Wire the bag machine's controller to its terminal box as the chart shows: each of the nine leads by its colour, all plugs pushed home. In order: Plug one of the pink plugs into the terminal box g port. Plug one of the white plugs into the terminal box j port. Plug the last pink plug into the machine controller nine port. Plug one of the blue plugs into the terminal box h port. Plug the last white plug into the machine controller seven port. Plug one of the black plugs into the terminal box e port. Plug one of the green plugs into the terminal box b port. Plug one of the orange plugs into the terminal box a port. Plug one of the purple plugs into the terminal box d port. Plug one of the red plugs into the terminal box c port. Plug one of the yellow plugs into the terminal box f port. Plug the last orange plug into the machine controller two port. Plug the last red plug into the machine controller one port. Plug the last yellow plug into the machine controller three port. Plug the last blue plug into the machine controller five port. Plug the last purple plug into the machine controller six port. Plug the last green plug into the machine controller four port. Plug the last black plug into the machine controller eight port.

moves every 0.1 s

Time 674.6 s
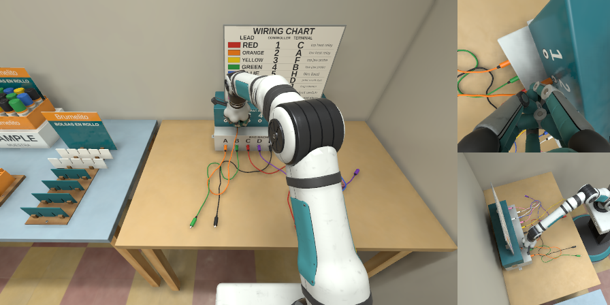C545 R509644433503595532598490520013t500524604i505495648m501509649r504490625l523509579e531558318 E500545

hold
hold
hold
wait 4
R502499502
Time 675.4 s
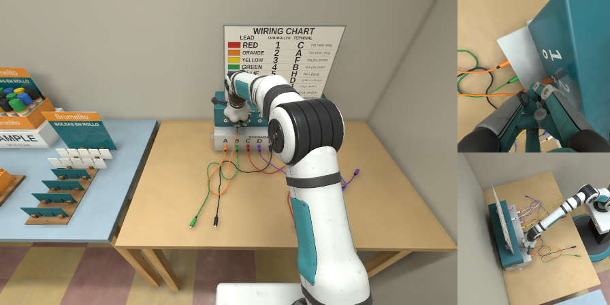C545 R509644433503595531598490520013t500524605i505495647m500509649r504490625l523509579e531558318 E500545

hold
R501499502
R501500502
hold
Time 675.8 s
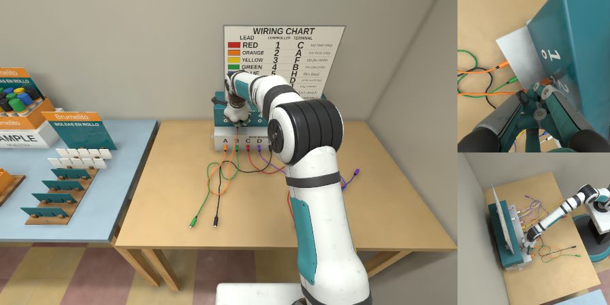C545 R509644434503595531598490520013t500524606i504496647m499508648r504490625l523509579e531559319 E500545

hold
hold
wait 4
R501499502
hold
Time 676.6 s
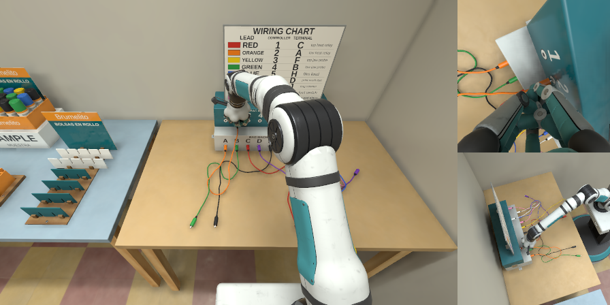C545 R509644434503595531598490520013t500524604i504496647m499508648r504490625l523509579e531559319 E500545

hold
Rt500503493
R501500501500499500500t500503494m502495499
R502500499501495500500t500504494m501494498
R503500497501492500500m500493498
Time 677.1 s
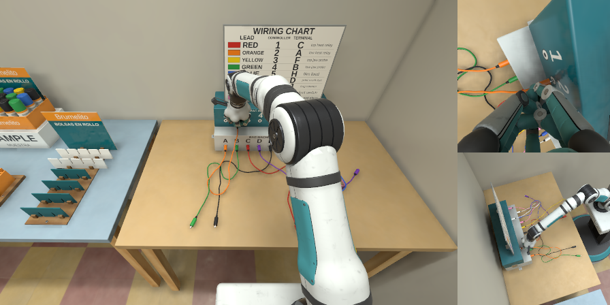C545 R510644434502595532596490524013t500524606i504496647m499508648r504490625l523509579e531558318 E500545

R502501496500494500500t500504495
R501501496t500504494
R501501497t500503493
hold
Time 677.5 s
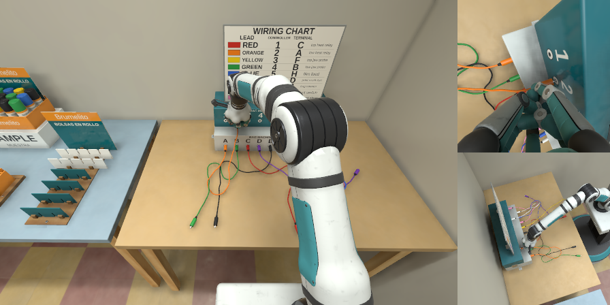C545 R510645433501595532596490528012t500524605i507497648m500507649r504490626l523509579e532557317 E500545

hold
Rt500504494
Rt500504494
Rt500504494
Ri507499501m507503502
Rt500503493
hold
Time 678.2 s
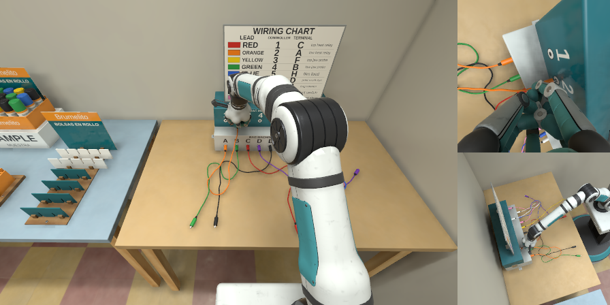C545 R510645432501595531596490528014t500524605i509495648m503509649r504490626l523509579e532557317 E500545

Ri507500501m506504501
Rt500503494i508502501m508502501
Rt500504494i508503500m510501501
Rt500504494i508504500m512500500
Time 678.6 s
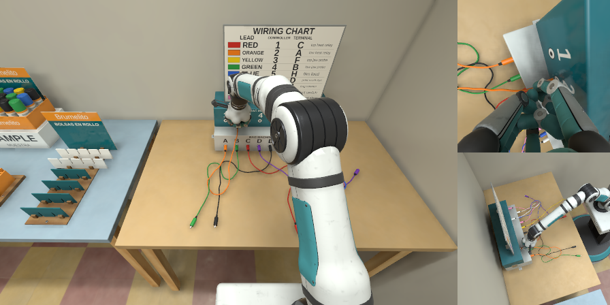C545 R510645432501595531596490528015t500524606i512495646m505510648r504490625l523509579e532557317 E500545

Ri508505500m513499500
R501498501t500503493i509505500
Ri509504502m512499500
Ri496497500m501504500
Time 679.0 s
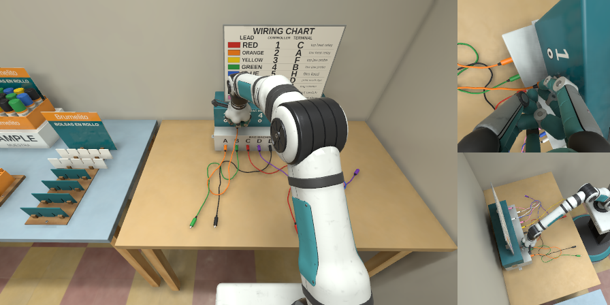C545 R510645433501595531596490528018t500524605i523499648m514509647r504490625l523509579e532557317 E500545

Rt500503494
Rt500504494
Rt500504494m498500500
hold
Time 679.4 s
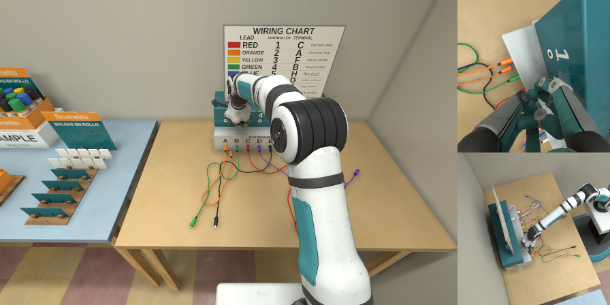C545 R510645432501595532596490528017t500524606i514495646m509512647r504490625l523509579e532557317 E500545

hold
Rt500503493
hold
R501498490
R501497477t500504494
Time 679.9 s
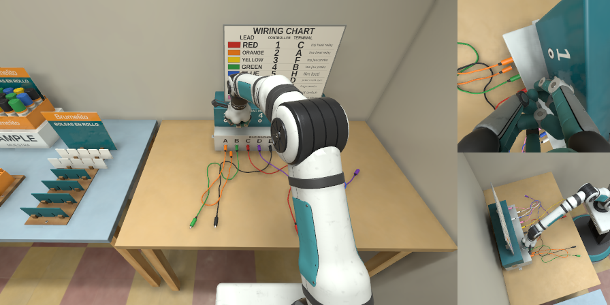C545 R510645431501595531596490528017t500524606i514495646m509511647r504490625l523509579e532556316 E500545

R500496465t500504494
R499499458500501500500
R499504455498502500500
R498509456497503501500t500503493
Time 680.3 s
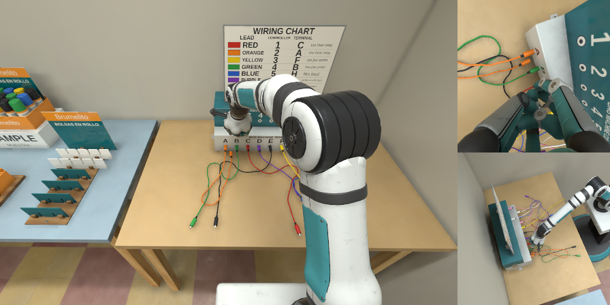C545 R509645414501595531596490526017t500525606i514495646m509511647r504490626l523509579e533547304 E500545

R497514458497504501500t500503493
R497517460496504500500
R498522464496504500500t500503494
R498528470
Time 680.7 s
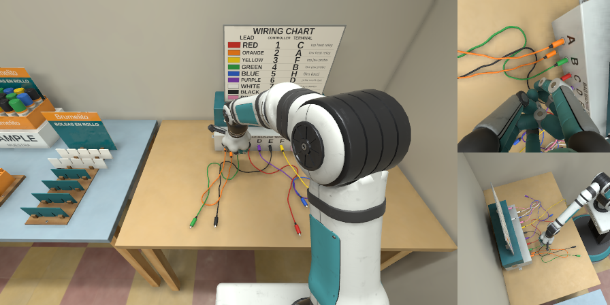C545 R507653397502596527597492521017t500524606i514495646m509511647r504490625l523509579e534543296 E500545

R499530478498501500500t500504494
R500525486
R500516492t500503493
R500505496499500500500
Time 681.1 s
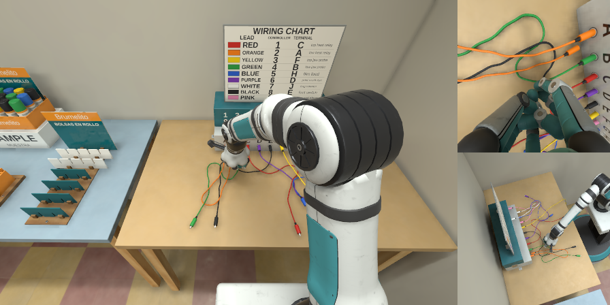C545 R507664390503597525598492520017t500525606i514495646m509511647r504490626l523509579e532543297 E500545

Rt500503493
hold
Rt500504494
Rt500504494
hold
Rt500503493
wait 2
Rt500503494i506498500m504506500
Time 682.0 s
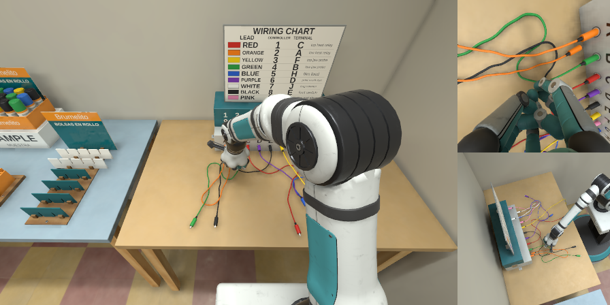C545 R507665390503597524598492520017t500524606i514495646m509511647r504490625l523509579e532543297 E500545

Rt500504494
Rt500504494i506498500
Ri507498501m504505500
Rt500503493
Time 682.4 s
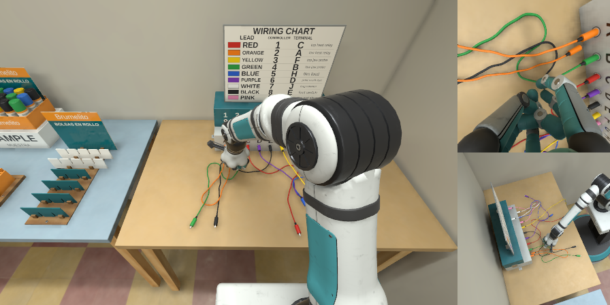C545 R507665390503597524598492520022t500525605i520493646m512517647r504490626l523509580e532543297 E500545

hold
Ri501500500
hold
hold
R498507503
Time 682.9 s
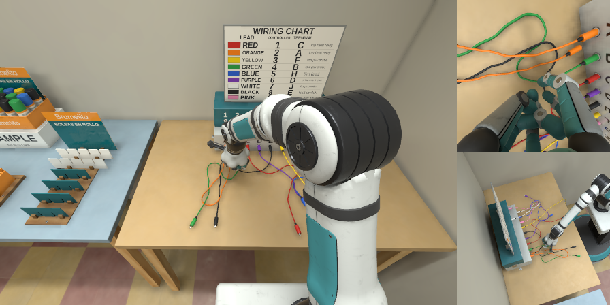C545 R506665390503597524598492520024t500524606i523493647m515519646r504490625l523509579e532543297 E500545

R495514507t500504494
R494516508t500504494
R495512507
R498507504
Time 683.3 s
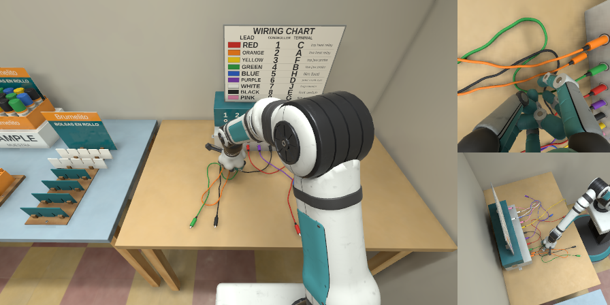C545 R504671394503597524598492520024t500524608i523493647m515519646r504490625l523509579e530547303 E500545

hold
hold
hold
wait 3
R495502503500502501500
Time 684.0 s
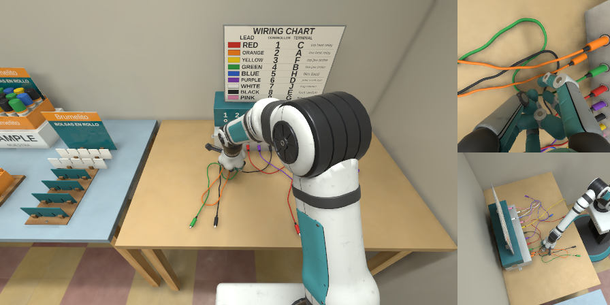C545 R504672394503597524598492520024t500525607i523493647m515519646r504490625l523509579e530548304 E500545

R491506506500505501500
R493509506500504500500
R497510505
R499508503
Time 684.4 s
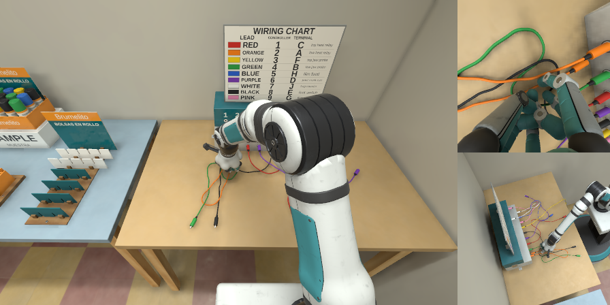C545 R501676397503597524599493516024t500524608i523493647m515519646r504490625l523509579e527551308 E500545

R501505501
R501502500
hold
hold
hold
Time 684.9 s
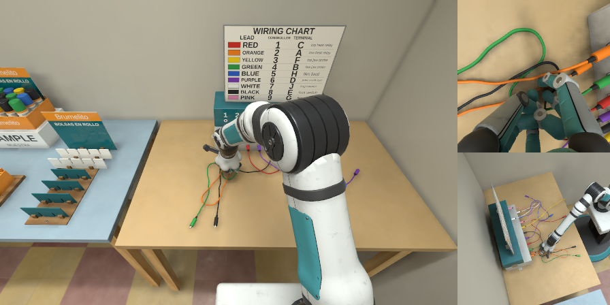C545 R501677397503597524598493516024t500525607i523493647m515519646r504490625l523509579e527552309 E500545

Ri494502500m496495500
hold
Ri494502500m496495500
Ri494502500m496495500
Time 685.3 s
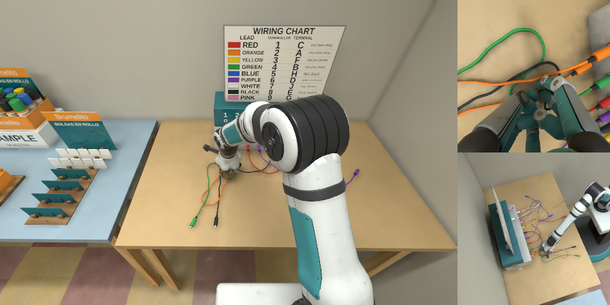C545 R501677397503597524598493516020t500524607i518494647m511515647r504490625l523509579e527552309 E500545

Ri494502500m496495500
Ri494502500m496495500
Ri494502499m496495499
Ri494502499m496494499
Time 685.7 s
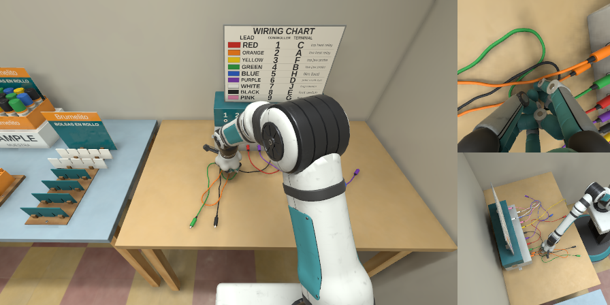C545 R501677397503597524599493516016t500525607i512495648m507511647r504490625l523509579e527552309 E500545

Ri494503499m497495499
Ri494504499m498495499
Ri494505499m497492497
Rt500503493i492506497m498493498
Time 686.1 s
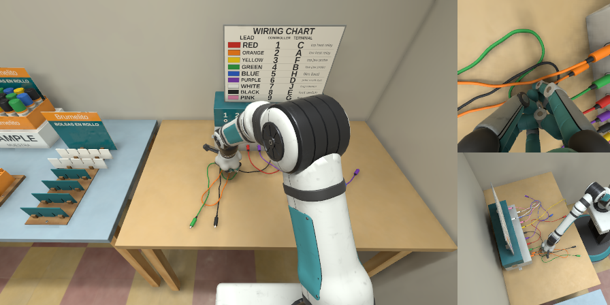C545 R501677398503597524599493516015t500525605i509496649m505509648r504490626l523509579e527552309 E500545

Rt500503493i491508494m500496498
Ri494508495
R501499498t500503494i499507497
Rt500504494i502507498m502497499
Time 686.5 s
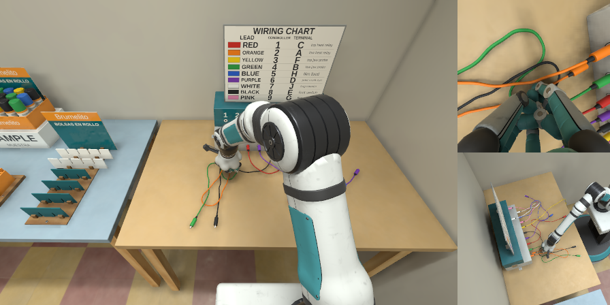C545 R501677397503597524599493516015t500524606i508498648m503510647r504490625l523509579e527551308 E500545

R501497499t500504494i502505499
R501494498i500501499
R501491497t500503493i498500499
R501490493501500500500i498500499
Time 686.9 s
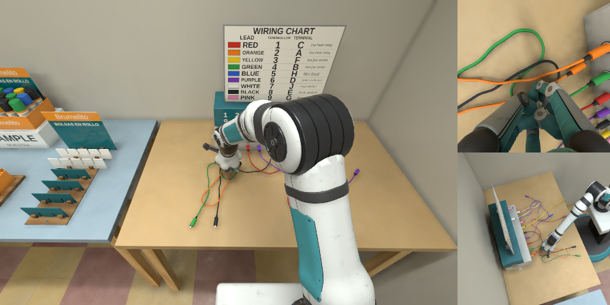C545 R501675396503597524599493516015t500525605i509497647m504510648r504490626l523509579e527551307 E500545

R501489489502500500500i498500499
R501489484503501500500t500503494
R500490482t500504494
R500493483501500500500t500504494
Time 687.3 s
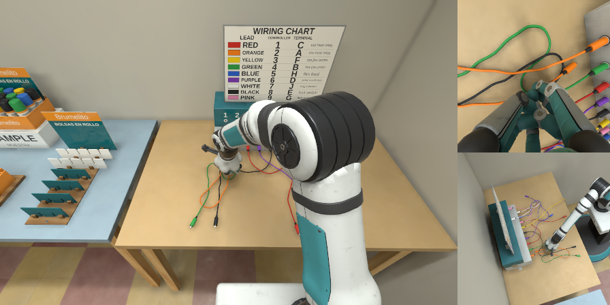C545 R501671390504596527599492515014t500524606i509496647m504509647r504490625l523509579e528546301 E500545

R501496487
R501498493t500503493
hold
hold
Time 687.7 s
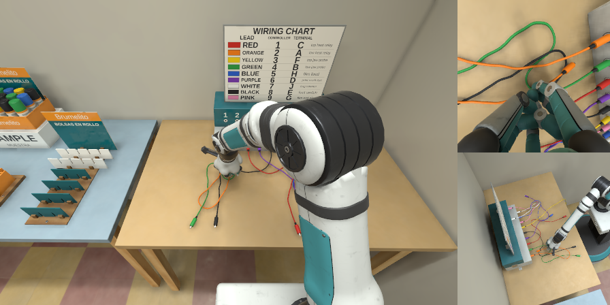C545 R500670388504596527599492515014t500524606i509496647m504509647r504490626l523509579e529545298 E500545

Rt500503494
R501497495t500504494
R500493487t500504494
R501490480
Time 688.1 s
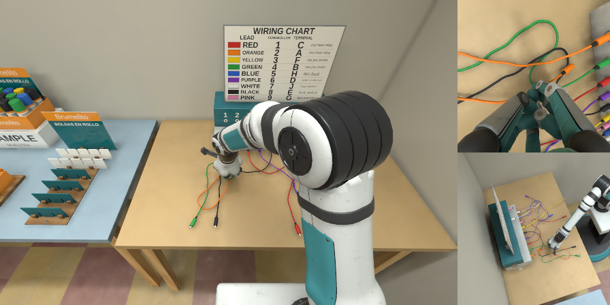C545 R500668384504596527599492515014t500525605i509496647m504509647r504490626l523509579e529543296 E500545

R502490475t500503493
R504492473500501500500
R506495472
R507497473500502500500t500503494
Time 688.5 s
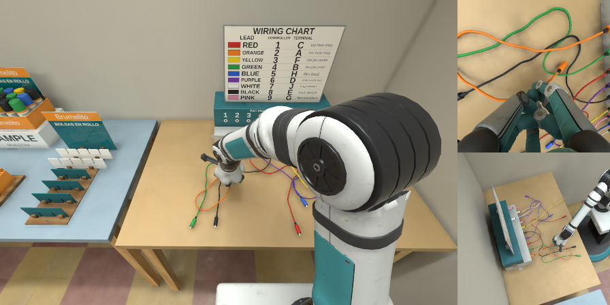C545 R502666373504596528599492514014t500524606i509496647m504509647r504490625l523509579e532539287 E500545

R509498473t500504494
R512500474499503500500t500504494
R516501477499504500500
R519502480500504500500t500503493
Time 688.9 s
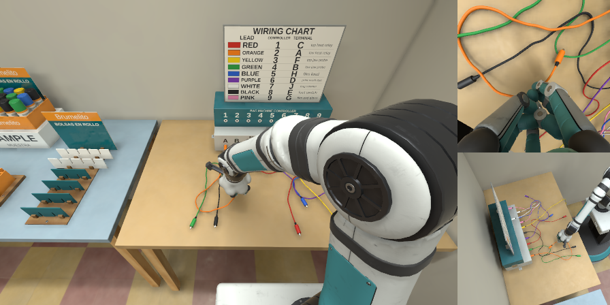C545 R507666362505596527599492509014t500525606i509496647m504509647r504491626l523509579e536536279 E500545

R522504482500504500500
R521508484500503500500
R516515486500502500500t500503494
R510519487t500504494
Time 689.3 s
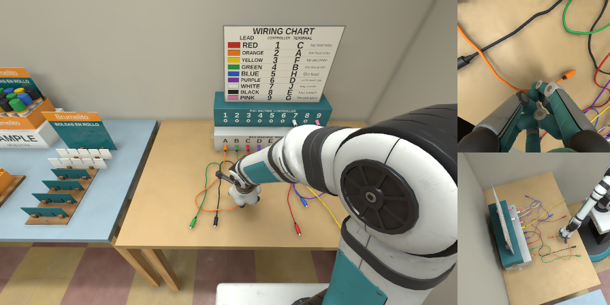C545 R515671356506596527600492505014t500524606i509496647m504509647r504490625l523509579e538535276 E500545

R505519490t500504494
R502514493
R501506497t500503493
R501501498
